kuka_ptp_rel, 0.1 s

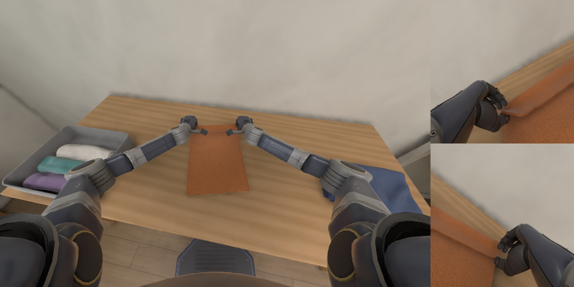R joints 34 59 -93 70 4 -36 76, 683 -131 836, 39 10 -91, 92 1 40, 16, tips 15 31 124, 21 62 125, 4 62 125, -13 62 122, -28 65 109. L joints 31 58 -91 69 4 -37 75, 687 114 835, 39 -10 -91, -92 2 -39, 15, tips 15 -32 124, 21 -62 125, 4 -62 125, -13 -62 121, -28 -64 109. Torso joints 570. Base. Head 0 52. Camera 110 0 1425, 62 0 -79, 0 -100 0

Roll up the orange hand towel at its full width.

R: PTP_REL {A1 -0.61, A2 1.93, A3 -0.66, A4 -0.54, A5 5.55, A6 -0.40, A7 -2.56}
R: GRIP(19.8)
R: SET_thumb({thumb_x -0.1, thumb_y -1.4, thumb_z 0.0})
R: SET_index({index_x 0.0, index_y 1.5, index_z 0.1})
R: SET_middle({middle_x 0.0, middle_y 1.5, middle_z 0.0})
R: SET_ring({ring_x 0.0, ring_y 1.0, ring_z 0.1})
R: SET_little({little_x 0.0, little_y 1.5, little_z 0.0})
L: PTP_REL {A1 -0.46, A2 1.78, A3 -0.54, A4 -0.54, A5 5.53, A6 -0.36, A7 -2.75}
L: GRIP(19.7)
L: SET_thumb({thumb_x 0.0, thumb_y 1.0, thumb_z 0.0})
L: SET_index({index_x 0.0, index_y -1.3, index_z 0.0})
L: SET_middle({middle_x 0.0, middle_y -1.5, middle_z 0.0})
L: SET_ring({ring_x 0.0, ring_y -1.0, ring_z 0.0})
L: SET_little({little_x 0.0, little_y -1.5, little_z 0.0})
